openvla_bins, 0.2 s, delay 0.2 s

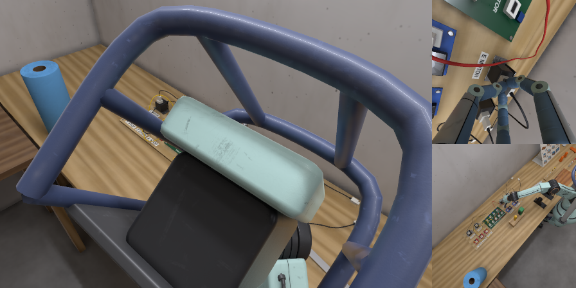R 113 50 1032, 28 32 90, 64 -76 8, 5, tips 0 -2 143, 14 5 143, -14 5 144. Base. Camera 1679, 4 -73 -69

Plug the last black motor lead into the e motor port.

128 128 129 126 126 130 0 128 128 128 128 128 128 128 128 128 128 128 128
